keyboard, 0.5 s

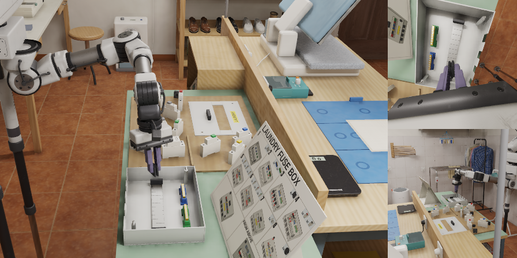R -86 737 1050, 9 99 -13, -87 1 -50, 12. Base. Camera 881, 2 50 87, 100 -4 0

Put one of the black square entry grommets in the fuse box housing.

> a67 f35 s84 k3 e21 l1 x12
